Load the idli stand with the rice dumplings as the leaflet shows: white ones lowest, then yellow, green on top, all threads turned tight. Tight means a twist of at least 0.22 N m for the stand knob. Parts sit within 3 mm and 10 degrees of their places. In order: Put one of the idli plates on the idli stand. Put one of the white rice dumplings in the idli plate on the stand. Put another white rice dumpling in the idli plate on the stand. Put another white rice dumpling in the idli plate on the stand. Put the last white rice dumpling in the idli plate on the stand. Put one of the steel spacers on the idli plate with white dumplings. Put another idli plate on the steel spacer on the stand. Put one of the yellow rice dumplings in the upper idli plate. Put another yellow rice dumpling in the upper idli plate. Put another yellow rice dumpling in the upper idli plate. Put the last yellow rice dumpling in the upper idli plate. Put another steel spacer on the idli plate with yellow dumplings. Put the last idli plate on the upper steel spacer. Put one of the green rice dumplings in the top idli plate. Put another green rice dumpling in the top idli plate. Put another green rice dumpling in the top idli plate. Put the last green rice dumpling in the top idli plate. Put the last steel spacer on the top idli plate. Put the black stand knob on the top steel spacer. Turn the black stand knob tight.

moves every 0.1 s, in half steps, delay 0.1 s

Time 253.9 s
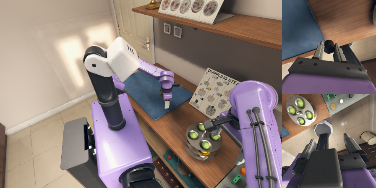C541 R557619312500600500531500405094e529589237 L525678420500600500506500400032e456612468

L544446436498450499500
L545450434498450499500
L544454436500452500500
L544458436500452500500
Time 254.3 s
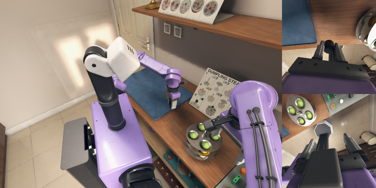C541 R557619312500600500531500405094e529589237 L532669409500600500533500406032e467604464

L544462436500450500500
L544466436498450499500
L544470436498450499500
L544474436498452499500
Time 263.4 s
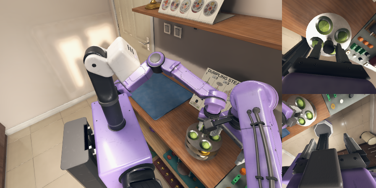C541 R557619312500600500531500405094e529589237 L566669362500600500586500449046e511600424

L498500499500352500500
L498500499499358502500
L500500500499398502500
L499500502499442502500
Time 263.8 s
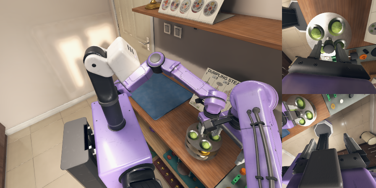C541 R557619312500600500531500405094e529589237 L566669361500600500596500529046e512600425

hold
hold
L500500500
hold
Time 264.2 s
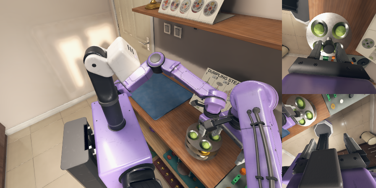C541 R557619312500600500531500405094e529589237 L565669362500600499585501552046e512601425

hold
L500498500503500499500
L500498500503500499460
L500498500503500499460
L500500500501500498467
hold
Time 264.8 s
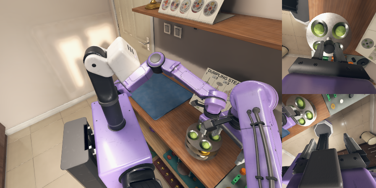C541 R557619312500600500531500405094e529589237 L565669362500600500585500552032e512600424

L500500500500524500500
L500502500500568500500
L500502500500610500500
L500504500500636500500
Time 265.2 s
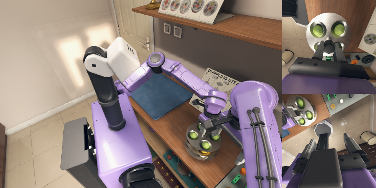C541 R557619312500600500531500405094e529589237 L565669362500600500594500534032e512600424

L500506500500644500500
L500506500500648500500
L500508500500648500500
L502508501500648500500
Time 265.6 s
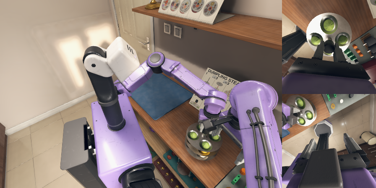C541 R557619312500600500531500405094e529589237 L565669362500600500590500457032e512600424

L502508501500648500500
L502508501500648500500
L502508501500648500500
L500508500500648500500
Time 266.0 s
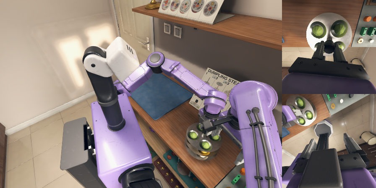C541 R557619312500600500531500405094e529589237 L565669362500600500529500404032e512600424

L501508498500648500500
L501508498499648502500
L501508498499648502500
L501508498499648502500
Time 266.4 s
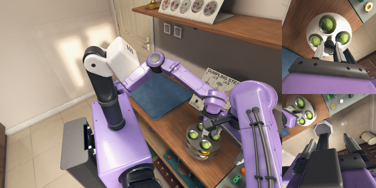C541 R557619312500600500531500405094e529589237 L565669362500600500449500414032e511600424

L501508498499648502500
L501508498499648502500
L501508498499648502500
L501508498500648500500
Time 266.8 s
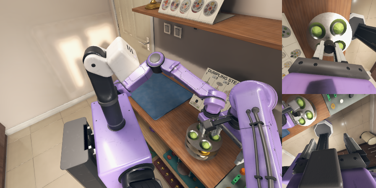C541 R557619312500600500531500405094e529589237 L565669362500600500402500479032e511600425

L501508498500648500500
L500508500502648501500
L500508500502648501500
L500506500502648501500
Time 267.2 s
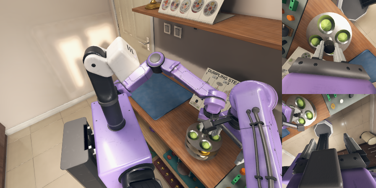C541 R557619312500600500531500405094e529589237 L565669362500600500419500558032e511600425

L500504500502648501500
L500504500502648501500
L500502500502624501500
L500502500502582501500
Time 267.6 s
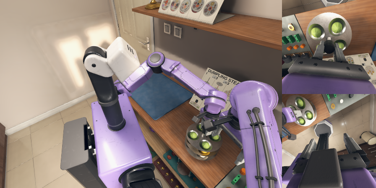C541 R557619312500600500531500405094e529589237 L566669362500600500487500599032e512600424

L500500500500542500514
hold
hold
hold
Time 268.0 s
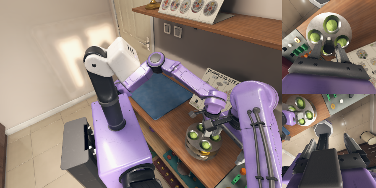C541 R557619312500600500531500405094e529589237 L566669362500600500514500599046e512600424

L498500499502474501500
L498500499502430501500e499494494
L500500500500388500500
L500500500501364498500
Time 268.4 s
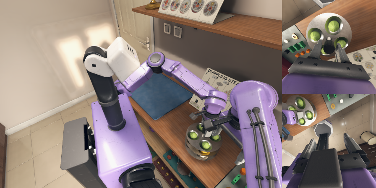C541 R557619312500600500531500405094e529589237 L565669361499600500494500600046e512600424

L499500502500354500500
L499500502500352500500
L500500500500352500500
L500500500500352500500
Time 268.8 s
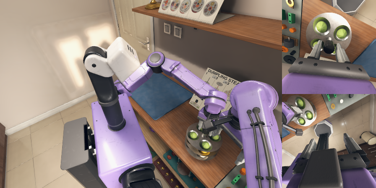C541 R557619312500600500531500405094e529589237 L565669362499600500424500565046e511600424

L500500500500352500500
L500500500500352500500
L500500500500352500500
L500500500500352500500
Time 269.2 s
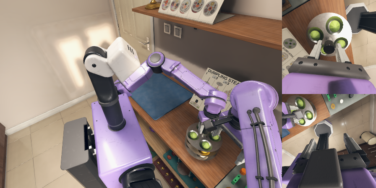C541 R557619312500600500531500405094e529589237 L565669362499600500401499487046e511600424

L500500500501350498500
L500500500501350498500e498494499
L500500500500350500500
L500500500500352500500
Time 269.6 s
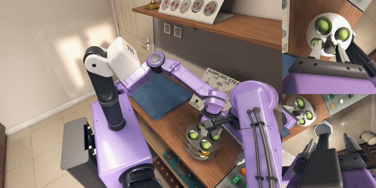C541 R557619312500600500531500405094e529589237 L566669362500600500443500418046e511600424

L500500500500352500500
L500500500500352500500
L500500500500352500500
L500500500500352500500
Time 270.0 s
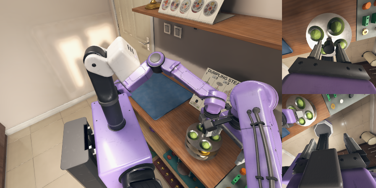C541 R557619312500600500531500405094e529589237 L566669362500600500522500403046e511600424

L500500500500352500500
L500500500500352500500
L499500502500350500500e498494496
L497500501500350500500
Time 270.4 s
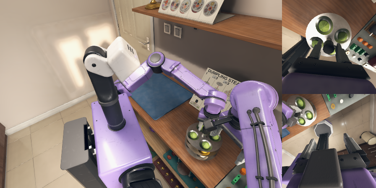C541 R557619312500600500531500405094e529589237 L566669362500600500587500451046e512600425

L498500499500350500500
L498498499500352500500
L500500500500376500500
L500500500500422500500
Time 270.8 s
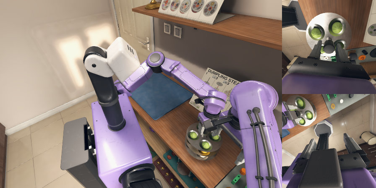C541 R557619312500600500531500405094e529589237 L565669362500600500595500532046e511599424

L500500500500462500500
hold
hold
hold
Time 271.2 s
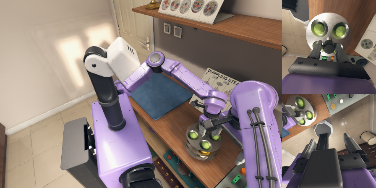C541 R557619312500600500531500405094e529589237 L565669362500600500584499554046e511599424

hold
L499498502499502502460
L499498502499500502460
L499498502499500502465
hold
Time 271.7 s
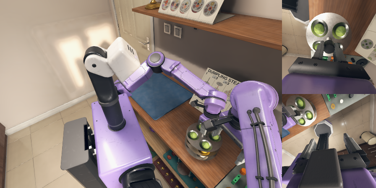C541 R557619312500600500531500405094e529589237 L565669362500600500584500554032e511600424

L499500502500508500500
L499500502500546500500
L499502502500590500500
L499504502500626500500
L499504502500640500500
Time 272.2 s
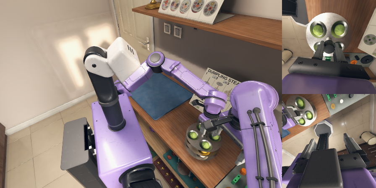C541 R557619312500600500531500405094e529589237 L565669362500600500593500536032e511600424

L499506502500646500500
L499506502502648501500
L501508503502648501500
L501508503502648501500
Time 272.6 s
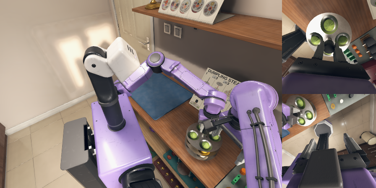C541 R557619312500600500531500405094e529589237 L565669362500600500591500459032e511600424

L502508501502648501500
L502508501502648501500
L502508501500648500500
L502508501500648500500
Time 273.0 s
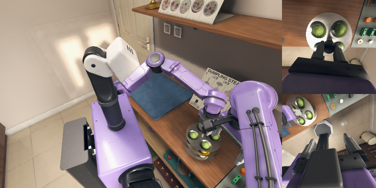C541 R557619312500600500531500405094e529589237 L565669362500600500531500405032e511600424

L502508501500648500500
L502508501500648500500
L502508501501648498500
L502508501501648498500
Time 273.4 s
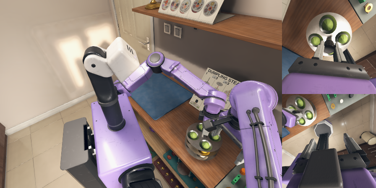C541 R557619312500600500531500405094e529589237 L565669362500600500451500413032e511600424

L500508500500648500500
L500508500500648500500
L500508500500648500500
L500508500500648500500
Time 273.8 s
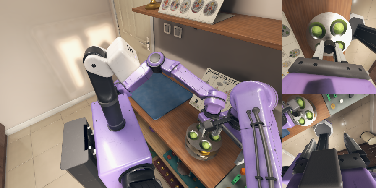C541 R557619312500600500531500405094e529589237 L565669362500600500403500477032e511600424

L500508500500648500500
L500508500500648500500
L500506500500648500500
L500506500500648500500
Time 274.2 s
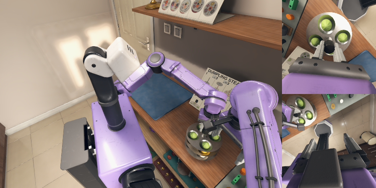C541 R557619312500600500531500405094e529589237 L565669362500600500417500556032e511600424

L500504500500648500500
L500502500500640500500
L500502500500604500500
L500500500500562500514
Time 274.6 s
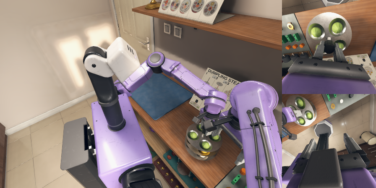C541 R557619312500600500531500405094e529589237 L566669362500600500485500599032e511600424

hold
hold
hold
L498500499500492500500
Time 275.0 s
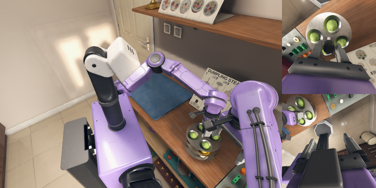C541 R557619312500600500531500405094e529589237 L566669362500600500512500599046e511600424

L498500499500454500500
L500500500500408500500e498494499
L500500500500374500500
L500500500500358500500
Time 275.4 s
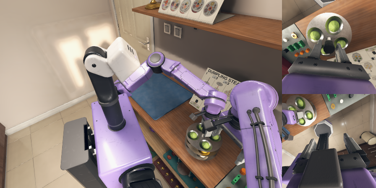C541 R557619312500600500531500405094e529589237 L565669362500600500492500600046e511600424

L500500500498354499500
L499500502498352499500
L499500502500352500500
L499500502500352500500
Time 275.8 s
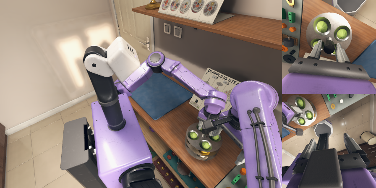C541 R557619312500600500531500405094e529589237 L566669362500600500423500563046e511600424

L500500500500352500500
L500500500500350500500
L500500500500350500500
L500500500500350500500
